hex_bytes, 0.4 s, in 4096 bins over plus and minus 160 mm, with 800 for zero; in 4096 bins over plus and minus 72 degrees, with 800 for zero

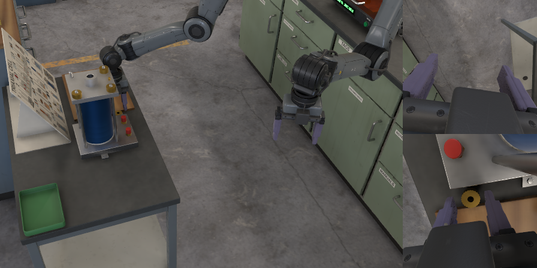R -276 1152 1407, 6 98 -16, -93 0 -36, 45. L 285 849 941, 0 100 0, -99 0 11, 94. Base. Camera 1191, 3 67 74, 100 -4 0

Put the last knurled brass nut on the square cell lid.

8008009238038037FFC52800800800800800800000800800800
